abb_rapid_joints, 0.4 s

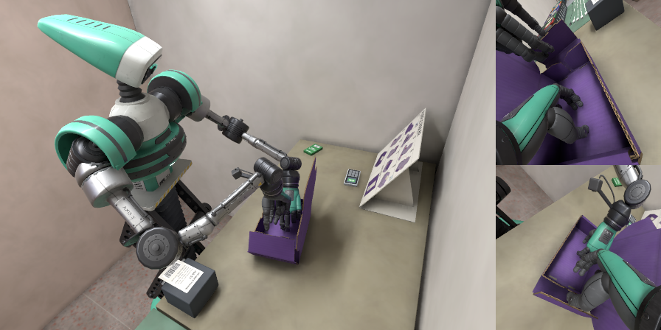R joints 49 24 -53 97 60 -95 -30, 425 -51 138, -3 -37 -93, 8 92 -37, 42, tips 15 15 124, 24 71 125, 6 72 125, -10 40 64, -22 40 57. L joints 34 33 -48 86 74 -64 -54, 446 77 18, 1 0 -100, -12 99 0, 40, tips 14 -19 125, 23 -73 125, 6 -74 125, -10 -40 66, -21 -39 60. Torso joints 383. Base. Camera 621 -675 792, -31 78 -55, 95 31 -10
T_ROB_R: MoveAbsJ [48.8,24.0,-52.6,96.7,59.9,-94.7,-30.1], vmax, fine, tool0;
T_ROB_R: g_MoveTo 41.7;
T_ROB_R: Set_thumb [15.4,14.8,123.5];
T_ROB_R: Set_index [23.8,71.3,125.3];
T_ROB_R: Set_middle [6.4,71.7,124.9];
T_ROB_R: Set_ring [-9.7,40.4,63.8];
T_ROB_R: Set_little [-22.0,39.8,56.8];
T_ROB_L: MoveAbsJ [33.7,32.5,-48.2,86.2,73.7,-64.1,-54.5], vmax, fine, tool0;
T_ROB_L: g_MoveTo 39.6;
T_ROB_L: Set_thumb [14.3,-19.3,124.6];
T_ROB_L: Set_index [23.3,-73.3,125.5];
T_ROB_L: Set_middle [6.1,-74.5,125.2];
T_ROB_L: Set_ring [-10.0,-40.2,66.0];
T_ROB_L: Set_little [-21.4,-39.2,59.6];
Set_torso [383.2];
Set_base [0.0,0.0,0.0];

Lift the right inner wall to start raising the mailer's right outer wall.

T_ROB_R: MoveAbsJ [49.6,25.3,-48.5,100.9,62.3,-96.1,-27.1], vmax, fine, tool0;
T_ROB_R: g_MoveTo 53.0;
T_ROB_R: Set_thumb [15.5,12.4,123.9];
T_ROB_R: Set_index [23.9,81.3,125.3];
T_ROB_R: Set_middle [6.4,81.7,124.9];
T_ROB_R: Set_ring [-9.7,40.4,66.0];
T_ROB_R: Set_little [-21.1,39.8,58.9];
T_ROB_L: MoveAbsJ [33.1,32.2,-48.4,85.1,73.7,-63.3,-55.4], vmax, fine, tool0;
T_ROB_L: g_MoveTo 38.1;
T_ROB_L: Set_thumb [16.8,-20.7,124.8];
T_ROB_L: Set_index [23.3,-73.3,124.4];
T_ROB_L: Set_middle [6.1,-74.2,124.8];
T_ROB_L: Set_little [-21.1,-39.3,59.7];
Set_base [0.1,-0.1,0.0];
